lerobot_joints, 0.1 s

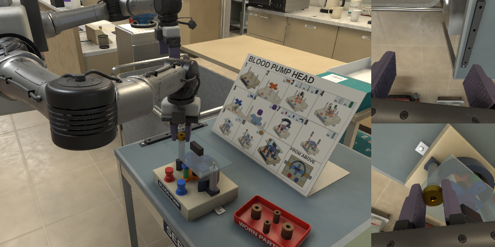R joints 103 74 -109 121 90 -83 167, 417 -376 137, 0 0 -100, 85 -52 0, 25. L joints 97 14 -84 89 97 -97 75, 520 -8 250, 0 0 -100, 0 -100 0, 94. Torso joints 324. Base. Camera 155 -1045 563, 33 81 -48, 92 -38 -1
{"right_j1.pos": 103.1, "right_j2.pos": 74.0, "right_j3.pos": -109.1, "right_j4.pos": 120.5, "right_j5.pos": 89.9, "right_j6.pos": -82.7, "right_j7.pos": 167.4, "right_grip.pos": 27, "left_j1.pos": 96.7, "left_j2.pos": 14.2, "left_j3.pos": -84.4, "left_j4.pos": 88.7, "left_j5.pos": 96.5, "left_j6.pos": -97.4, "left_j7.pos": 75.3, "left_grip.pos": 100, "t1.pos": 323.6, "forward.pos": 0.0, "left.pos": 0.0, "turn_left.pos": 0.0}

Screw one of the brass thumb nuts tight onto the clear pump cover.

{"right_j1.pos": 103.1, "right_j2.pos": 74.0, "right_j3.pos": -109.0, "right_j4.pos": 120.5, "right_j5.pos": 89.9, "right_j6.pos": -82.8, "right_j7.pos": 167.7, "right_grip.pos": 0, "left_j1.pos": 96.7, "left_j2.pos": 14.2, "left_j3.pos": -84.4, "left_j4.pos": 88.7, "left_j5.pos": 96.5, "left_j6.pos": -97.4, "left_j7.pos": 75.3, "left_grip.pos": 100, "t1.pos": 323.4, "forward.pos": 0.0, "left.pos": 0.1, "turn_left.pos": 0.0}
